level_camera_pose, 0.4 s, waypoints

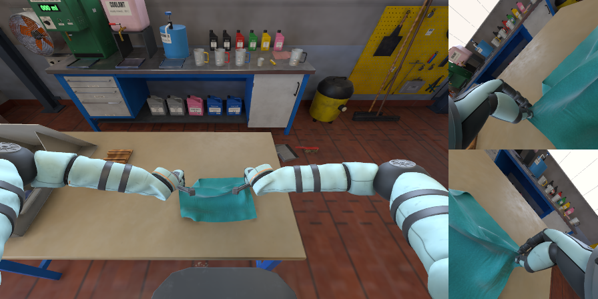R 93 581 363, 0 100 0, -5 0 100, 0, tips 14 38 102, 18 47 105, 3 41 102. L -164 577 350, 0 100 0, 6 0 -100, 0, tips 12 -31 105, 18 -43 106, 4 -41 105. Base. Head 0 45. Camera 1503, 0 72 69, 100 0 0
R523645341500600500495500600000t500500500i500500500m500500500 L459644337500600500506500400000t500500500i500500500m500500500 B500500500 E500500

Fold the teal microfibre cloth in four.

R524637343500600500496500600000t504529481i499476487m501494496 L459636340500600500504500400000t506461476i497527484m500513491
